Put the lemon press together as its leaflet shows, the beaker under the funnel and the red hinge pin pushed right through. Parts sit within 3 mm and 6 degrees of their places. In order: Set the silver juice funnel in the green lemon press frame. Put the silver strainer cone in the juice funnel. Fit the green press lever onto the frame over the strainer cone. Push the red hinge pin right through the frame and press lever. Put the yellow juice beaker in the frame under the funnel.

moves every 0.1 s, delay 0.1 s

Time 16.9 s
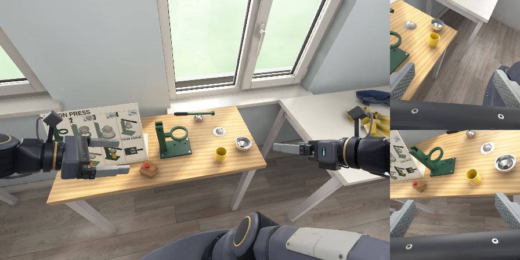C547 R565604332449562559586538534110e545534248 L450600322579551535551478417110e414535232

hold
R500502502
R500507506500500499500
R500514513500500497500 L500499499
R500521520500500496500 L500499499
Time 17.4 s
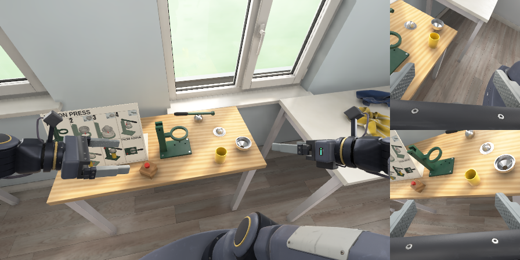C547 R565607335450563559586537534110e547534250 L450600322579551535551478417110e414535232

R500529528500501495500
R499534533500501494500
R499537535500501493500
R500537536500501493500
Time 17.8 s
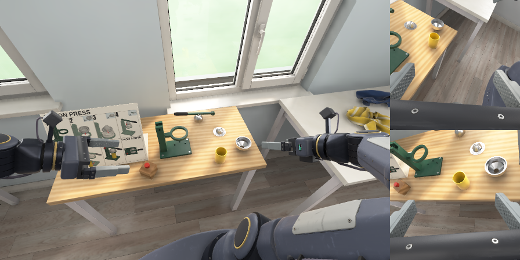C547 R565621349456568559590529533110e556533264 L450600322579551535551478417110e414535232

R500538537500501493500
R500538536501501492500
R500537536501501492500
R500537536500501493500
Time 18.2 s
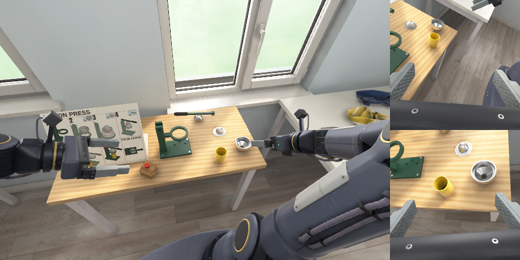C547 R565638365464572559592520533110e564536284 L450600322579551535551478417110e414535232

R500538537500501493500
R500537536501501493500
R500537536501501493500
R501537536501501493500
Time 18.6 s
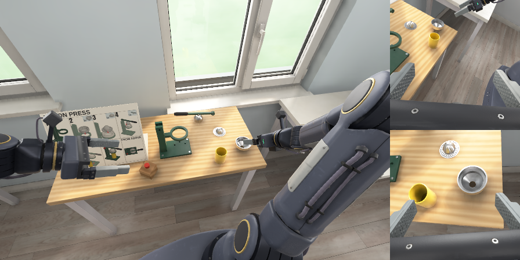C547 R564655381472575559594510532110e569545306 L450600322579551535551478417110e414535231

R500534533501501493500
R500532531500501494500
R500524525500501495500
R500518519501501496500
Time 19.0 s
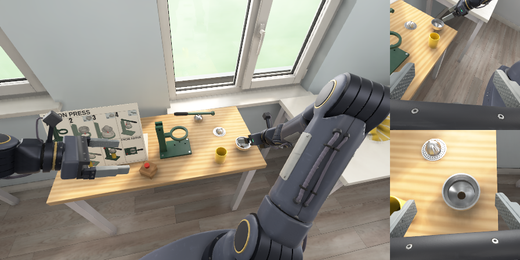C547 R564669394479578559595502531110e570556321 L450600322579551535551478417110e414535231

R501510511
R501505504
hold
hold
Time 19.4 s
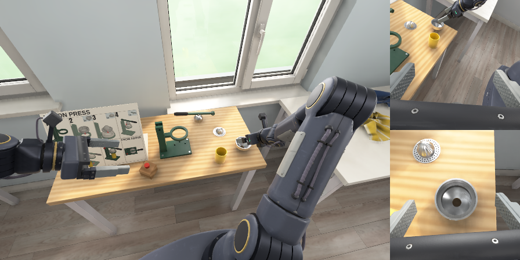C547 R564673398480578560595500531110e571559324 L450600322579551535551478417110e414535231

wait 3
R499498499
hold
hold
R500499499500500500490
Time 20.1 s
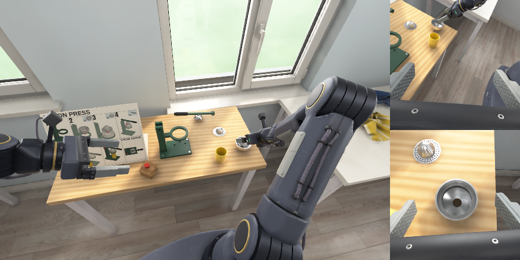C547 R564672398480578560595500531110e571558324 L450600322579551535551478417110e414535231

R500503500
R499508503
R497515506
R497519509
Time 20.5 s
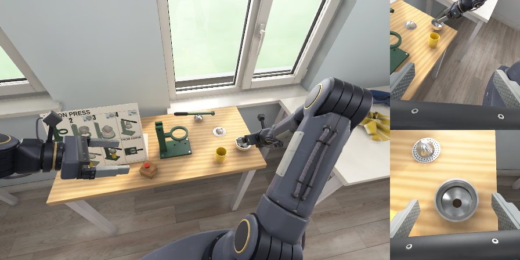C547 R564676399480578560595500531100e571561327 L450600322579551535551478417110e414535231

R497523510
R497524509
R497520507
R498514505
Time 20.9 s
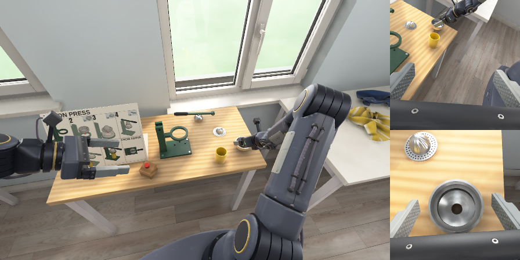C547 R562686403480578560595501531100e571570334 L450600322579551535551478417110e414535231

R499509502
R500505500
hold
R500500499
